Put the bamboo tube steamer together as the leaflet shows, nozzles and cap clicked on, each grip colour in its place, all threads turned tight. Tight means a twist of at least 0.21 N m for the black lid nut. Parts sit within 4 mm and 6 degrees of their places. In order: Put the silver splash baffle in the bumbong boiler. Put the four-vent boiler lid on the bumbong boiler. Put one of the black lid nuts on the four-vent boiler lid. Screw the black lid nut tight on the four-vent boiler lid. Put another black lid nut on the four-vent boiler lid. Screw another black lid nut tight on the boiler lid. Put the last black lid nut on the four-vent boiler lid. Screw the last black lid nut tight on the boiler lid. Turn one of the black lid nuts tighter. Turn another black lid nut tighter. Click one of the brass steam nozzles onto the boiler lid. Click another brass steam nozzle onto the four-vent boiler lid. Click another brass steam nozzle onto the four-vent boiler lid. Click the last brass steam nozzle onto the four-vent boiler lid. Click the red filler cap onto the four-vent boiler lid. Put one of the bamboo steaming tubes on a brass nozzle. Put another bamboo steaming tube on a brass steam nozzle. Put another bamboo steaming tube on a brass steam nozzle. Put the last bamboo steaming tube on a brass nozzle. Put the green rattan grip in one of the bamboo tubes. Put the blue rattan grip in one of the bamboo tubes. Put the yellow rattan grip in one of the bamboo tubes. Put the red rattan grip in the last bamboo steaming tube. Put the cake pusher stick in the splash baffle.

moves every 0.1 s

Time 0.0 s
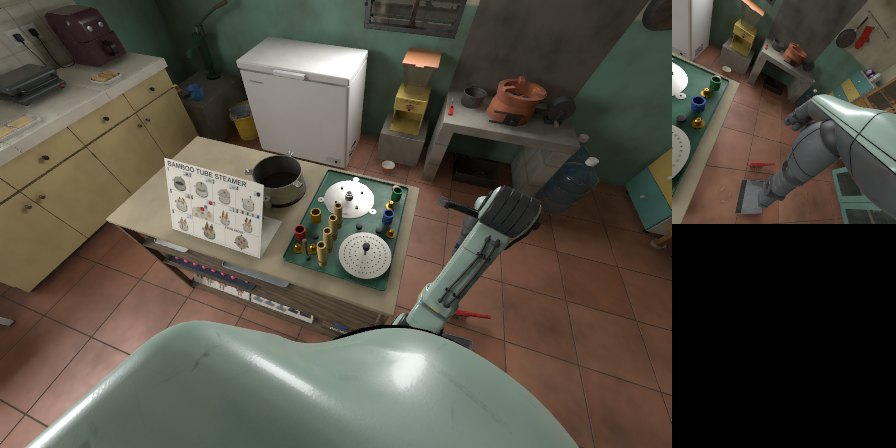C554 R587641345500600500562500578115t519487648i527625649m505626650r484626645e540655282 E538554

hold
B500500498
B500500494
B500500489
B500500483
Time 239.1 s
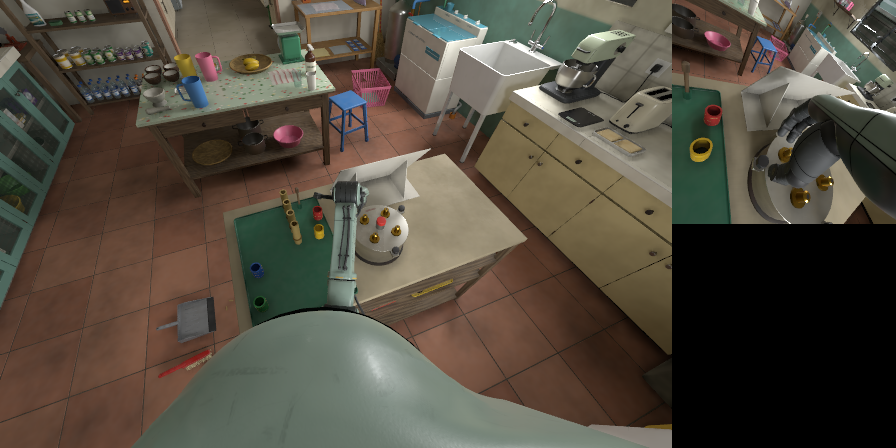C554 R511687402499600501536500593052t519521649i531592650m508591650r487549579e500658291 E491554

R452488500500502500500
R452488500500502500500
R452489500499502500500
R452489500499502500500
R452489500499503500500
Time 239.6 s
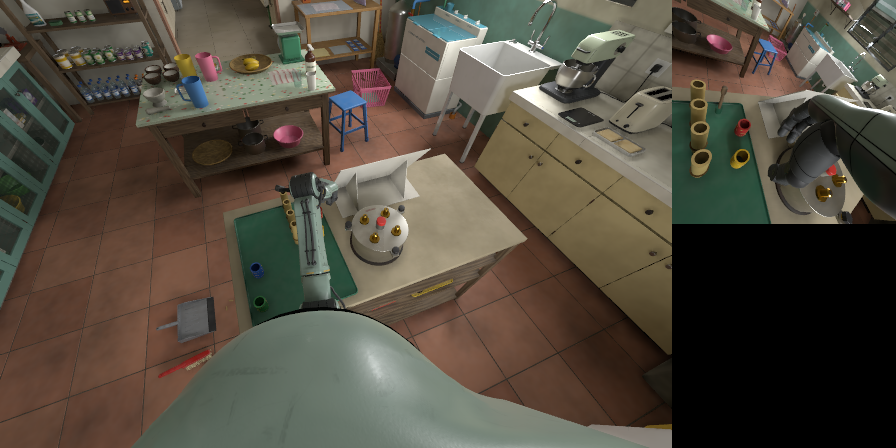C554 R484681402500600501540500592052t519521649i531592650m508591650r487549579e490656294 E491554

R452488500
R454489500499502500500
R457492500500502500500
R466498500500501500500
R479505500
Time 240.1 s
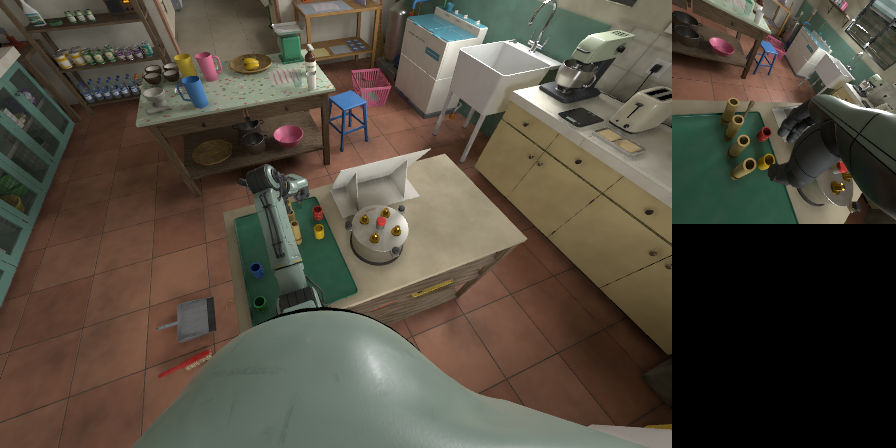C554 R460676402500600500543500590052t519521649i531592650m508591650r487549579e479651298 E491554

R491507500
R498504500500501500500
hold
hold
hold
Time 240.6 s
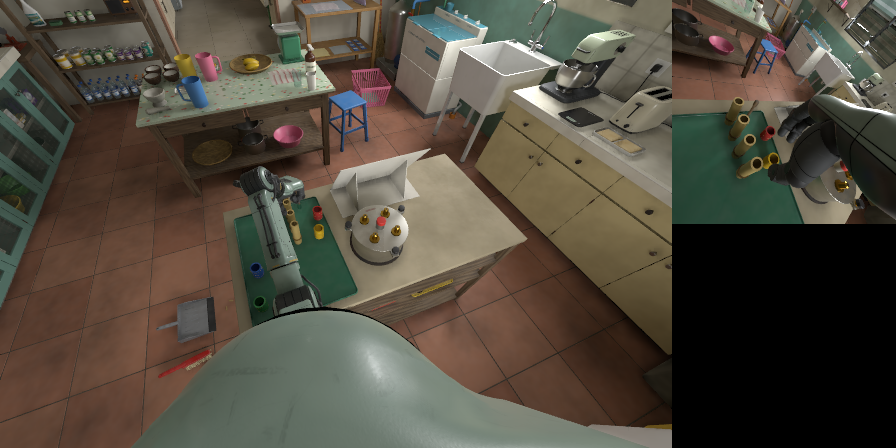C554 R458678402500600500544500590052t519521649i531592650m508591650r487549579e477651298 E491554

R500505500e501504500
R500512500e500512500
R500519500e500519500
R500524500e501522499
R500525500e501521499
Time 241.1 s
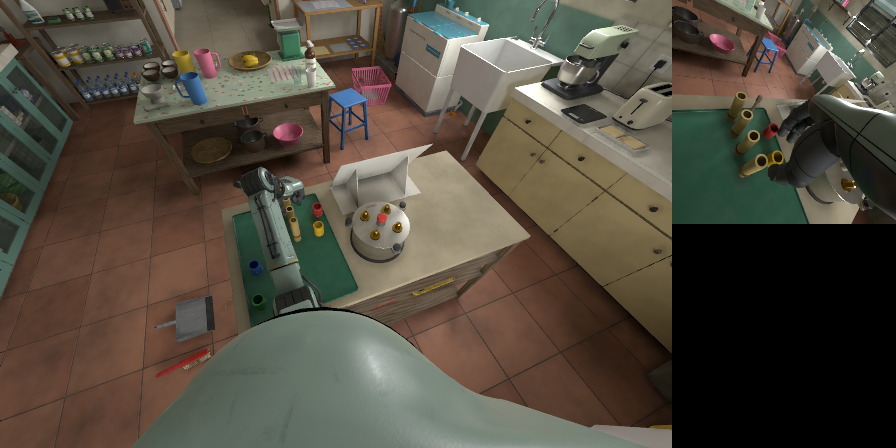C554 R458679402500600500544500590052t519521649i531592650m508591650r487549579e477651298 E491554

R500523500e501520499
R500519500e500520500
R500520500e500521500
R500520500e500521500
R500517500e500520501
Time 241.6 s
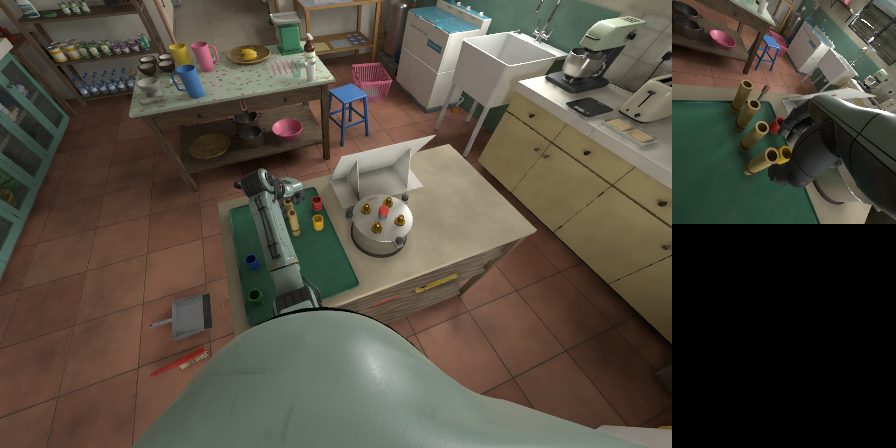C554 R458680402500600500544500590052t519521649i531592650m508591650r487549579e478651298 E491554

R500510500e500516502
hold
hold
R500499500
hold
